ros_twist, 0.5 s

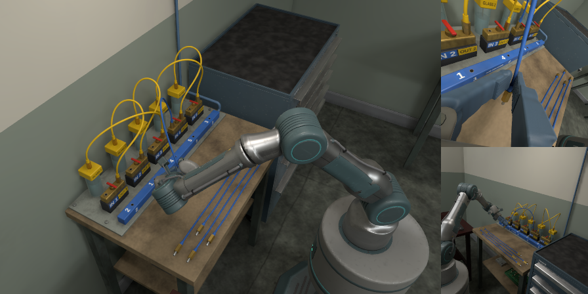R 646 147 104, 36 -77 -53, -83 -52 20, 7. Base. Camera 175 866 1051, 30 -65 -70, -90 -44 3

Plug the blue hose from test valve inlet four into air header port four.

twist: {linear: {x: 0.115, y: -0.154, z: 0.035}, angular: {x: -0.55, y: -0.74, z: 0.61}}
gripper: {position: 0.000}
cmd_vel: {linear: {x: 0.000, y: 0.000}, angular: {z: 0.000}}
